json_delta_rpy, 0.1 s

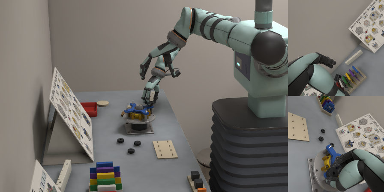R 391 -280 118, -1 0 -100, 80 60 -1, 19, tips 14 24 104, 18 56 105, 3 55 104. L 437 240 404, 0 0 -100, -100 0 0, 81, tips 13 10 103, 18 -89 104, 3 -90 105. Base. Camera 646 1688 859, -10 -94 -34, -99 11 0

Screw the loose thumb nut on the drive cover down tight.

{"right": {"position": {"x": -0.6, "y": -0.2, "z": -0.1}, "rotation": {"roll": -0.1, "pitch": 0.1, "yaw": -11.2}, "grip": 0.06}, "left": {"position": {"x": -0.4, "y": -0.2, "z": 0.2}}}
